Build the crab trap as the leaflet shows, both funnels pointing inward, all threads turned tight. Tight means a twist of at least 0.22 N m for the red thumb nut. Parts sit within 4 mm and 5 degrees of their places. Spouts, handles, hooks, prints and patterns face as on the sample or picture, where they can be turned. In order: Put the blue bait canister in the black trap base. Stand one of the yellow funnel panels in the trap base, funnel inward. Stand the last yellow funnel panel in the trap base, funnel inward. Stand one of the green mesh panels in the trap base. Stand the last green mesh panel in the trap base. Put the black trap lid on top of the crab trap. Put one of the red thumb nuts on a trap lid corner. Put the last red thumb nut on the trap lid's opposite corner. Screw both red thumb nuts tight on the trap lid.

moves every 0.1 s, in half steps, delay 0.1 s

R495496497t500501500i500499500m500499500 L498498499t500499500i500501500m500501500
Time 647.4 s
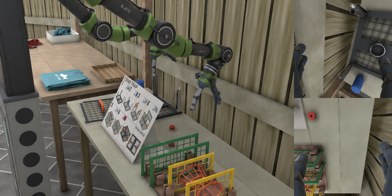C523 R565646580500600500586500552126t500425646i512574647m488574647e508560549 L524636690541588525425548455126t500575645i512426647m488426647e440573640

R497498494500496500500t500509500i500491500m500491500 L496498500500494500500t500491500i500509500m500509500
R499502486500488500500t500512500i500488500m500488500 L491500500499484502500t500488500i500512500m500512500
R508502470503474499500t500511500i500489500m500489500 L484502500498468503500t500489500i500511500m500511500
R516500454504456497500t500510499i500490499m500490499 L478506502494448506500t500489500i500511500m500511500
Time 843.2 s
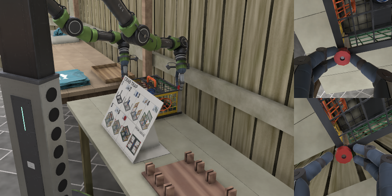C523 R546659674499600503492497600036t500473645i512526646m488526646e485577632 L465659713499600502512503401019t500519644i512483646m488483646e397575681

hold
Lt500489496i500509497m500509497
L498496501500498500500t500501500i500501500m500501500
L498496501500496500500t500501500i500499500m500499500
L497496499500492500500t500502500i500497500m500497500
L497498499500488500500t500502500i500496500m500496500
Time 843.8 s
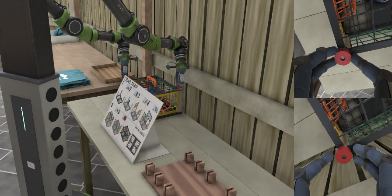C523 R546659674500600503492497600036t500473645i512526646m488526646e485577632 L465659714499600502513503401023t500522645i512482646m488482647e397575681

L497498499500476500500t500503500i500496500m500496500
L497500499500440500500m500497500
L496500498500400500500
L495498499502370499500i500498500m500497500
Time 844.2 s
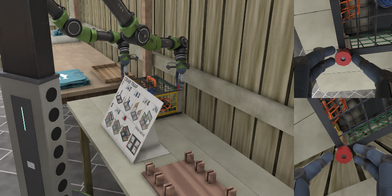C523 R546659674499600503492497600036t500473645i512526646m488526646e485577632 L466659714498600503535503406030t500525645i512478646m488478647e392580678

L495496499501358497500
L496496498501356497500
L498498497501356497500i500499500
L498498497501362497500t500501500
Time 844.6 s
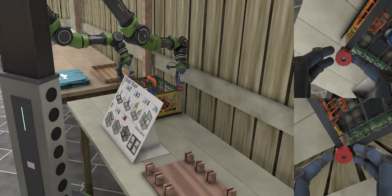C523 R546659674500600503492497600036t500473645i512526646m488526646e485577632 L465659714496600501593504462032t500525645i512476646m488476647e381589668

L499498498501370497500
L502498499501402497500
L502498499501444497500
hold
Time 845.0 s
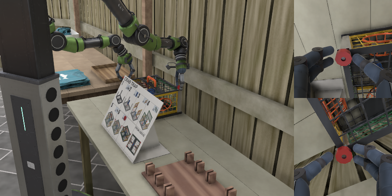C523 R546659674499600503492497600036t500473645i512526646m488526646e486577632 L466659714497600499595503531034t500526645i512476646m488476647e377591663

hold
hold
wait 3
L496500498
hold
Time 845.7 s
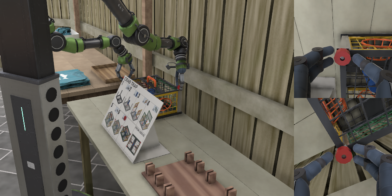C523 R546659674499600503492497600036t500473645i512526646m488526646e486577632 L466659714498600499593503536034t500526645i512476647m488476647e377591663

hold
hold
L497498499500502500500t500496500i500505500m500505500
hold
L497498499500504500500t500496500i500505500m500505500
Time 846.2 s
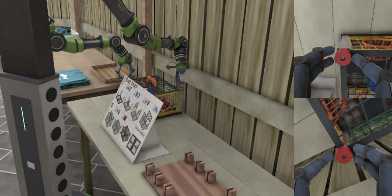C523 R546659674499600503492497600036t500473645i512526646m488526646e486577632 L466659714497600499594503535028t500523645i512479647m488479647e377591663

L496500498500506500500t500496500i500505500m500506500
L496500498500520500500t500501500i500505500m500505500
L496500498500538500500i500501500m500506500
L496498498500572500500t500492498i500506498m500506498
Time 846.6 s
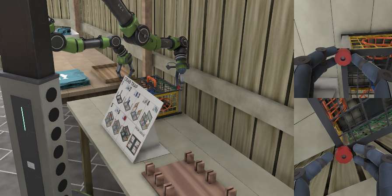C523 R546659674500600503492497600036t500473645i512526646m488526646e486577632 L465659714497600499597503525024t500524645i512482647m488483647e377591663

L499498498499600498500t500481493i500512495m500510495
L500498500499588498500t500477491i500516494m500512494
L500498500499554498500t500477491m500512495
Lt500479491i500516493m500514494
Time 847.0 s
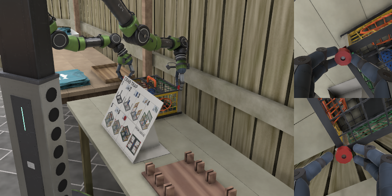C523 R546659674499600503492497600036t500473645i512526646m488526646e486577632 L466660713497600500597503478019t500520644i512482646m488485646e380589667

Li500517493m500515494
hold
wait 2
L498496501
hold
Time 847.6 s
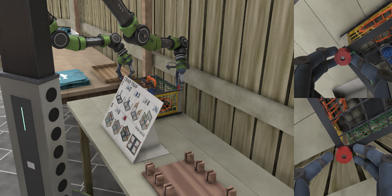C523 R546659674499600503492497600036t500473645i512526646m488526646e486577632 L466660713497600500597503476019t500520644i512482646m488485646e380589668

L498494501
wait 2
L498496501501512497500
L498496501501524497500
L498494501502542499500
L498494501500550500500
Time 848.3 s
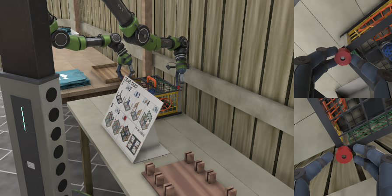C523 R546659674500600503492497600036t500473645i512526646m488526646e486577632 L465660713497600501594503465019t500520644i512483646m488485646e381588669

L498494501500540500500
hold
hold
hold
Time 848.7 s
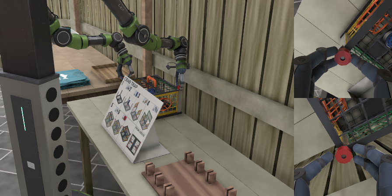C523 R546659674499600503492497600036t500473645i512526646m488526646e486577632 L465660713497600501586503450019t500520644i512482646m488485646e383587671

L498494501499502498500
hold
hold
L498496501502512499500
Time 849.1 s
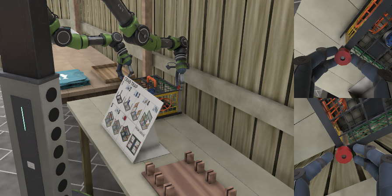C523 R546659674499600503492497600036t500473645i512526646m488526646e486577632 L465660713498600501586503449019t500520644i512482646m488485646e383587671

L498496501502524499500
L498494501500534500500
L498494501499536498500
L498494501499526498500
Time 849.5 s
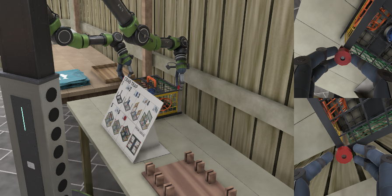C523 R546659674500600503492497600036t500473645i512526646m488526646e486577632 L465660713498600501577503436019t500520644i512482646m488485646e385585673

hold
hold
L498494501500504500500
hold
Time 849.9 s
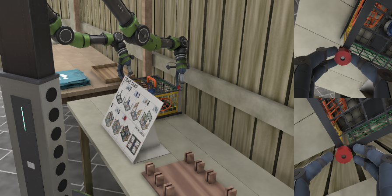C523 R546659674500600503492497600036t500473645i512526646m488526646e486577632 L465660713498600501573502432019t500520644i512482646m488485646e386585673

hold
Lt500484494i500513495m500511496
R497496499 Lt500495499i500505499m500504499
L498492501t500501500i500499500m500499500
Lt500502500i500498500m500498500
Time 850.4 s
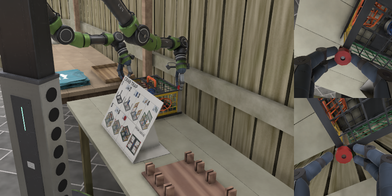C523 R546659674500600503492497600036t500473645i512526646m488526646e486577632 L465659714498600501573503432022t500521645i512482647m488484646e386585674

R496496498 Lt500503500i500497500m500497500
Lt500503500i500496500m500496500
Lt500505500i500494500m500492500
Rt500496500i500503500m500503500 Lt500502500i500497500
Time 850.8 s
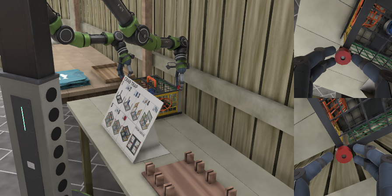C523 R546659674499600503492497600036t500473645i512526646m488526646e485577632 L466659714498600501573502431030t500525645i512477647m488479647e386585674

R497486499t500488500i500512500m500512500 L496490498t500509500i500490500m500487500
R497470499t500486500i500513500m500513500 L496474498t500515500i500484500m500484500
R500444493500494500500 L491450496t500513500
R500422481500488500500 L482428494
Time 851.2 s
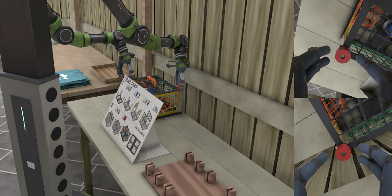C523 R546655674499600503491497600060t500460645i512538646m488538646e484578630 L465655714498600501573502431058t500538645i512464647m488464647e385585673

R512408458500470500500 L455412488
R524404432500452500500 L423404481
R530410411500444500500 L400412479
R530420404500448500500 L393424479
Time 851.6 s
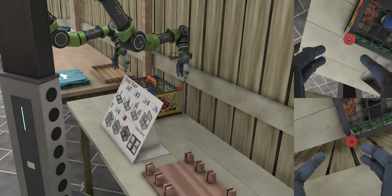C523 R550640665499600503468497595064t500459645i512539646m488539646e480585622 L455640712499600502573502431063t500540645i512460646m488461647e376590668

R523440418499464498500 L411442484
R516462438499480498500 L437458489
R510480466 L466476495
L485490498
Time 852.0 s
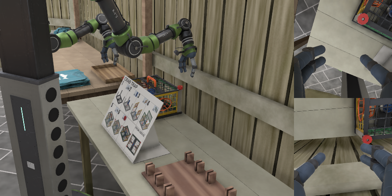C523 R553632653499600503453497588064t500459645i512539646m488539646e477588615 L443632709499600502573502431063t500540645i512460646m488461647e368594664

hold
hold
R496498498
hold
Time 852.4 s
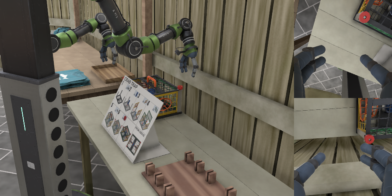C523 R554632652499600503453497588064t500459645i512539646m488539646e477588615 L443631709498600501573502431063t500540645i512460646m488461647e368594664

hold
hold
hold
L497500499
hold
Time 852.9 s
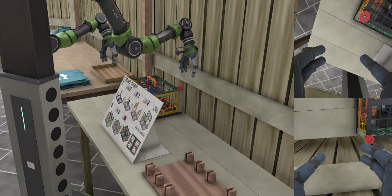C523 R554632652499600503453497588064t500459645i512539646m488539646e477588615 L443631709498600501573502431063t500540645i512460646m488461647e368594664

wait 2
L510494501502498499500t500495500i500505500m500505500
L524494504502494499500
L551502511500486500500t500495500i500505500m500505500
L575520515500476500500t500495500i500505500m500505500
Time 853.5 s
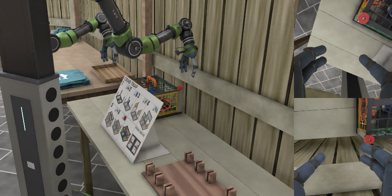C523 R554631652499600503453497588064t500459645i512539646m488539646e477588615 L445631710498600502574503433056t500537645i512464647m488464647e371593665

L593546518500466500500t500495500i500505500m500505500
L595570517502460499500t500499500i500501500m500501500
L574584513502466499500t500492499i500507499m500507499
L546584507502474499500t500499500i500502500m500502500
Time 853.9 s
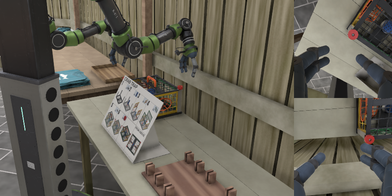C523 R554632652499600503453497588064t500459645i512539646m488539646e477588615 L461639713497600501586503448048t500533645i512468647m488468647e380589669

L521570504t500492499i500507499m500507499
L504552500t500502500i500499500m500499500
L500530500
L497514499501500497500t500504501
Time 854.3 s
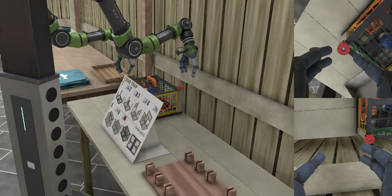C523 R554632652499600503453497588064t500459645i512539646m488539646e477588615 L465651714497600501590504456039t500528645i512472646m488472646e382588670

hold
hold
hold
L497506499502510499500t500496500i500503501m500503501
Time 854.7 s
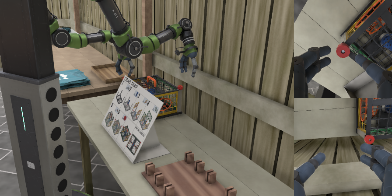C523 R554632652499600503453497588064t500459645i512539646m488539646e477588615 L466652714498600501590503456044t500531646i512470646m488470646e381588669

L497516499502520499500t500495500i500504501m500504501
L497528499500530500500t500495500i500504500m500505500
L497534499500536500500t500495500i500506500m500506500
L497528499499536498500t500495500i500506500m500506500
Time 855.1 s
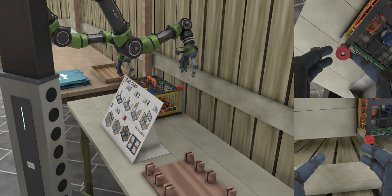C523 R554631652499600503453497588064t500459645i512539646m488539646e477588615 L466657714498600502582503443034t500526646i512474647m488475647e383587671

L497518499499532498500t500495500i500505500m500505500
L496508498500522500500t500495500i500505500m500506500
L496502498t500495500i500505500m500506500
Lt500500499i500505500m500501500
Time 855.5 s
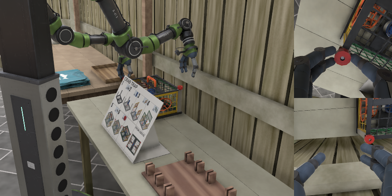C523 R554632652499600503453497588064t500459645i512539646m488539646e477588615 L466659714498600502573503431024t500521646i512480647m488480647e386585673

Lt500501500i500506500
Lt500496499i500502499m500504499
Lt500490498i500504498m500508498
Lt500487496i500506497m500510497
Li500508497m500510497
L497498499499510498500t500484493i500512495m500514495
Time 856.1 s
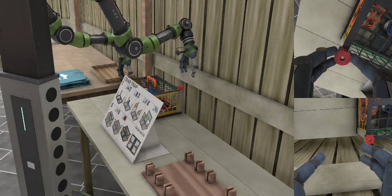C523 R554632652499600503453497588064t500459645i512539646m488539646e477588615 L466659714498600502572503431021t500520645i512482646m488481647e386585673

L497498499499526498500t500483494
L497498499500552500500t500484494i500512496
L497498499500576500500t500482492i500514495m500516494
L497498499500592500500t500479491i500516494m500517493
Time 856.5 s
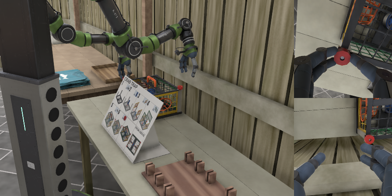C523 R554631652499600503453497588064t500459645i512539646m488539646e477588615 L466659713499600503553503415020t500519645i512483646m488482647e389582676

L497498499500594500500t500477489i500517493m500519492
L497496499500568500500t500477490
hold
L495496499
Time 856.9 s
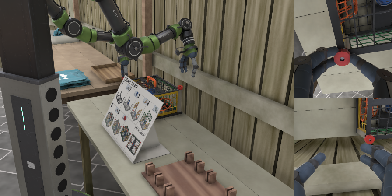C523 R554632652499600503453497588064t500459645i512539646m488539646e477588615 L466659713500600503515503401020t500519645i512483646m488482647e396576680

L495496499500506500500
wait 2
Lt500483493i500513496m500515495
Lt500494498i500504499m500505499
L496496500t500501500i500499500m500499500
Lt500502500i500498500m500498500
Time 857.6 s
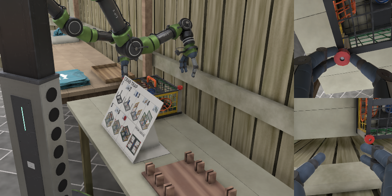C523 R554632652499600503453497588064t500459645i512539646m488539646e477588615 L466659713500600503514503401021t500520645i512483646m488481647e396576681

L495496499t500503500i500497500m500497500
Lt500503500i500496500m500496500
Lt500505500i500494500m500494500
Lt500503500i500497500m500498500
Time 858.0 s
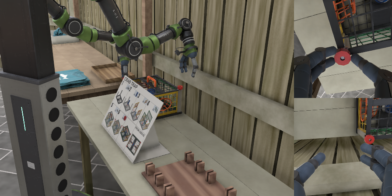C523 R554632652499600503453497588064t500459645i512539646m488539646e477588615 L465659714500600503512503401029t500524645i512479646m488477647e396576681

L497486499t500510500i500490500m500491499
L497472499t500515500i500484500m500485499
L491442496500494500500i500485500
L481416493500488500500
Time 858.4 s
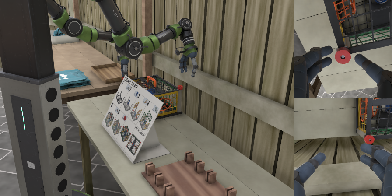C523 R554632652499600503453497588064t500459645i512539646m488539646e477588615 L466656714500600503512503401052t500536645i512467647m488466647e395577680

L458396488500470500500m500496500
L429390480500454500500
L405404478500448500500
L396424479500452500500
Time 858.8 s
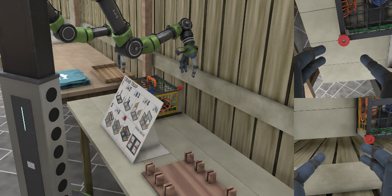C523 R554632652499600503453497588064t500459645i512539646m488539646e477588615 L458639712500600503530503405063t500541645i512461646m488460646e382587672

L411452484498464501500
L433476490498476501500
L459490495
hold
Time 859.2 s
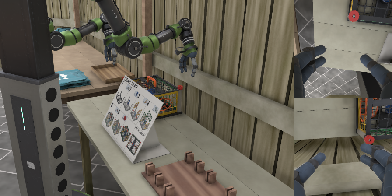C523 R554631652499600503453497588064t500459645i512539646m488539646e477588615 L444631709499600503549503413063t500541645i512461646m488460646e372592666

hold
hold
hold
hold
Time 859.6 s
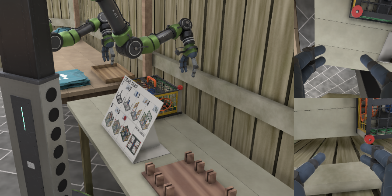C523 R554632652499600503453497588064t500459645i512539646m488539646e477588615 L443631709499600502550503413063t500541645i512461646m488460646e371592666

hold
hold
hold
hold
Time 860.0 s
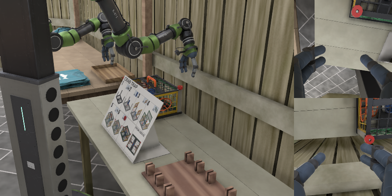C523 R554632652499600503453497588064t500459645i512539646m488539646e477588615 L443631709499600502550503413063t500541645i512461646m488460646e371592666

hold
hold
hold
hold
